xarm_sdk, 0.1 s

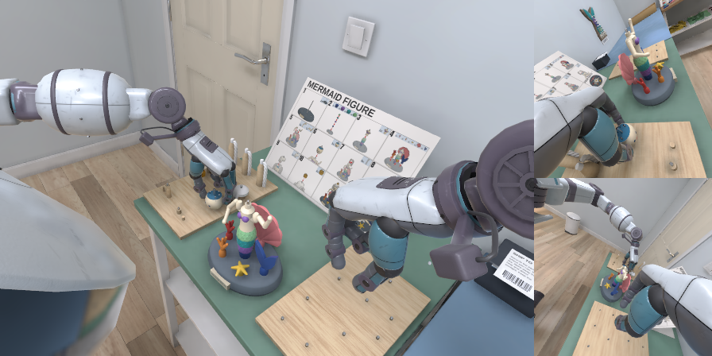R 517 -60 273, 0 0 -100, 19 98 0, 7, tips 21 39 153, 24 78 155, 9 54 93. L 610 376 50, 2 -3 -100, -49 87 -4, 25, tips 21 -25 153, 22 -86 155, 9 -55 92. Camera 239 -167 609, 57 56 -60, 74 -67 8
right.set_servo_cartesian([517.3, -59.5, 272.9, -179.9, 0.2, 169.3])
right.set_gripper_position(47)
right.move_thumb(21.1, 38.7, 153.2)
right.move_index(23.7, 77.5, 154.8)
right.move_middle(8.8, 54.0, 92.9)
left.set_servo_cartesian([609.8, 375.5, 49.6, -177.6, 0.2, -150.4])
left.set_gripper_position(181)
left.move_thumb(21.2, -24.8, 153.1)
left.move_index(22.3, -86.5, 154.8)
left.move_middle(8.9, -54.6, 92.5)

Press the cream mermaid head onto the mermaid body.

right.set_servo_cartesian([517.2, -59.3, 272.9, -179.9, 0.2, 169.3])
right.set_gripper_position(45)
right.move_thumb(21.7, 38.5, 152.9)
right.move_index(23.6, 77.9, 154.9)
right.move_middle(8.8, 54.1, 92.3)
left.set_servo_cartesian([609.7, 375.7, 49.6, -177.7, 0.3, -150.3])
left.set_gripper_position(58)
left.move_thumb(24.2, -60.8, 143.1)
left.move_index(27.3, -54.5, 143.8)
left.move_middle(8.9, -53.6, 89.0)
